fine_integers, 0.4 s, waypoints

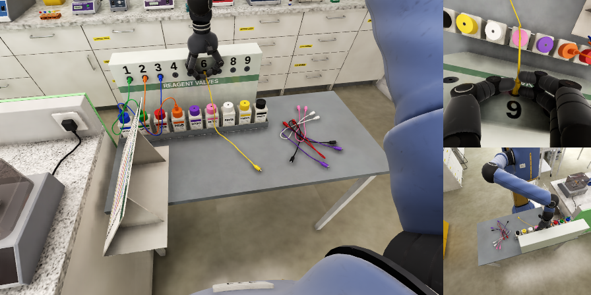R 901 -154 1031, 2 -1 -100, -7 100 -1, 4, tips 0 -15 159, 15 11 160, -15 13 161. Base. Camera 131 -24 1508, 62 -16 -77, -25 -97 0
90063,-15395,103126,-1093,31181,-162,403,0,-1482,15898,1517,1087,15973,-1517,1256,16104,0,0,0

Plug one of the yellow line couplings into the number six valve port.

90160,-15443,103158,-1224,31246,-132,2069,0,-2487,15839,1517,2353,15963,-1517,2378,15997,-24,-3,-1
